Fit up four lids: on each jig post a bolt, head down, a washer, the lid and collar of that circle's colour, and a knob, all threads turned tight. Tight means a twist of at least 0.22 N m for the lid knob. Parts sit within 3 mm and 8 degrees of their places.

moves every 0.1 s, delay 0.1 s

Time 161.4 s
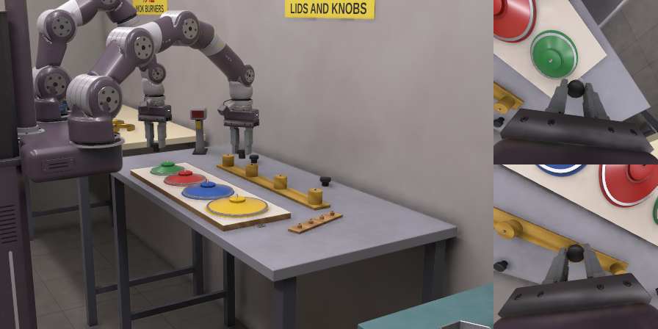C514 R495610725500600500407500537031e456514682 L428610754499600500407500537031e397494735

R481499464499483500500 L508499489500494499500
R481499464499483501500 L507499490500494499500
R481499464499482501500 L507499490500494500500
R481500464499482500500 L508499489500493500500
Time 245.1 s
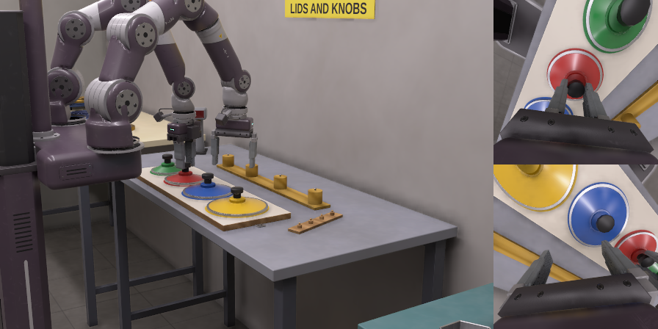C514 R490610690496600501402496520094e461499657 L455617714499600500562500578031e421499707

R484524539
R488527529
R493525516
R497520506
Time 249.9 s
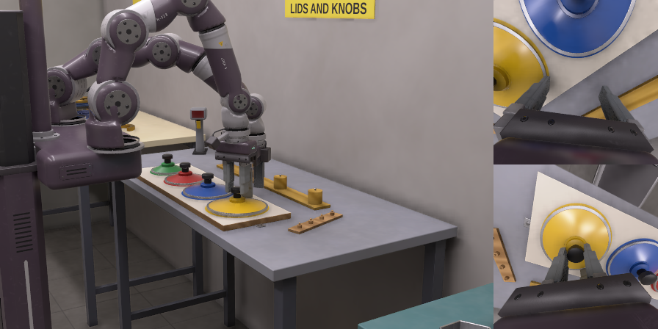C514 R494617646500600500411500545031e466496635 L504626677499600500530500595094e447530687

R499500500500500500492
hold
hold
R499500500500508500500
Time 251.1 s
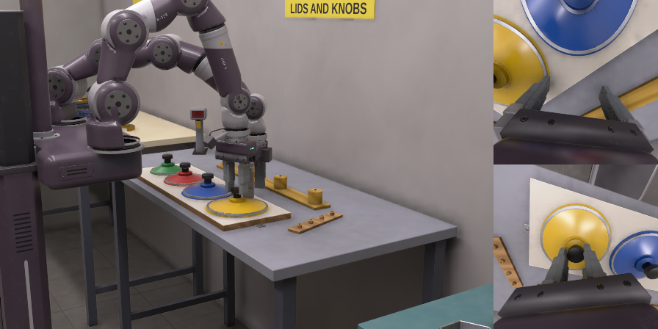C514 R494617646500600500417500555031e466496635 L505626677499600499530502595094e448531687

hold
hold
hold
hold
R499494500 L499494500
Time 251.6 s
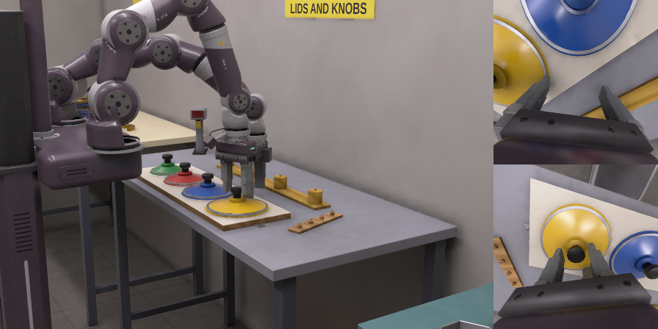C514 R494617646500600500417500555046e466496635 L505626677499600499530501595094e448531687

R498486500500500500540 L499486501
R498483500500500500540 L497475503
R499483500500500499539 L495465506
R501480497 L490460514
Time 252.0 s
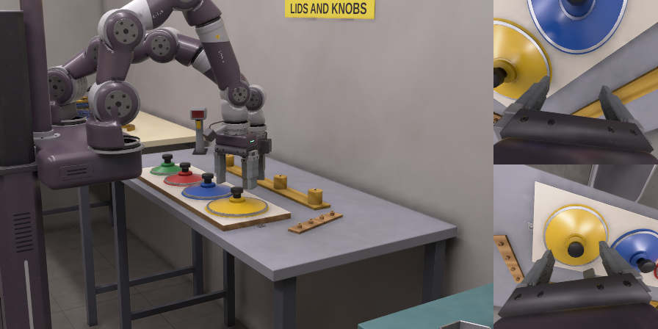C514 R494612646500600500417500555094e463493634 L504618678499600499530501595094e446527687

R504475492 L484458524501500500500
R509472482 L482461529
R515471472499500501500 L482465528501500500500
R516477470 L487474519
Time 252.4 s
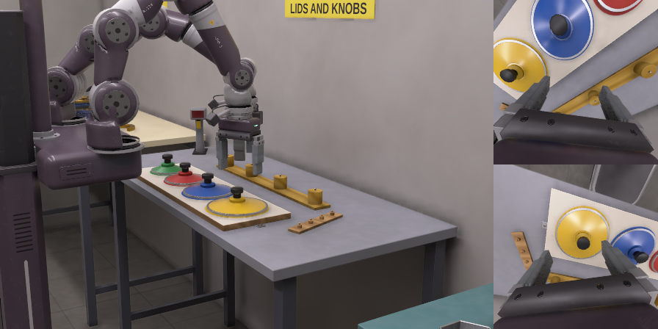C514 R497601640501600501417500555094e457488629 L498601688500600499530500595094e439511693

R513484475 L494484509
R509491485 L498492504
L498497502
hold
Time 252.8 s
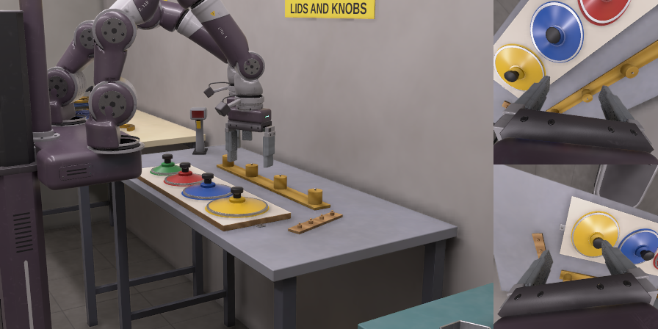C514 R503595631500600500417500555094e456486624 L496595692500600500530500595094e435505695

hold
hold
hold
L499499500
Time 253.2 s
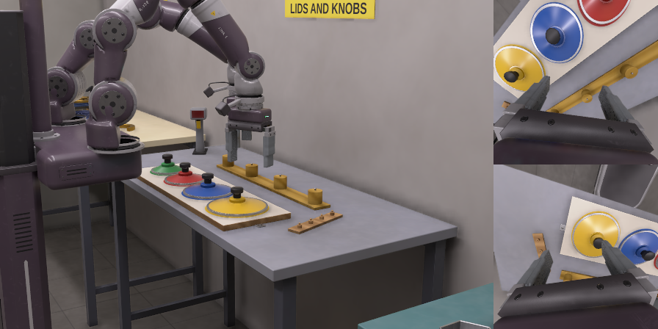C514 R503595631500600500417500555094e456486624 L496595692500600500530500595094e435505695

hold
hold
hold
hold
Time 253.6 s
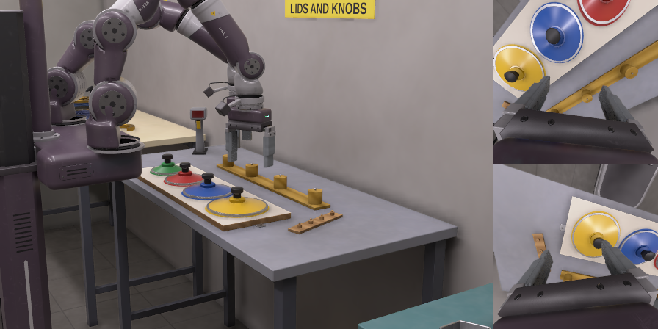C514 R503595631500600500417500555094e456486624 L496595692500600500530500595094e435505695

hold
hold
hold
hold
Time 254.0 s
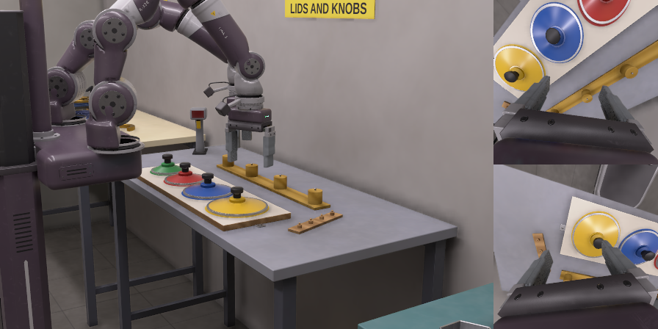C514 R503595631500600500417500555094e456486624 L496595692500600500530500595094e435505695

done
